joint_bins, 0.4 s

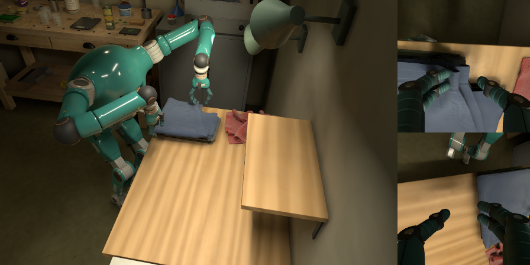R joints 114 75 -63 119 117 -84 -38, 413 -121 938, -12 28 -95, -32 90 30, 45, tips 0 -31 146, 12 30 147, -12 30 147. L joints 138 90 -104 132 -77 76 90, 403 241 874, 2 -1 -100, 91 41 2, 44, tips 0 31 146, 12 -30 147, -12 -30 147. Torso joints 357. Base. Camera 1090 -834 1783, -40 63 -66, 83 56 3

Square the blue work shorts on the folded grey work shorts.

128 128 128 128 128 128 128 90 128 128 128 128 128 128 128 128 128 121 125 126 119 122 125 121 89 128 128 128 128 128 128 128 128 128 128 128 128 128
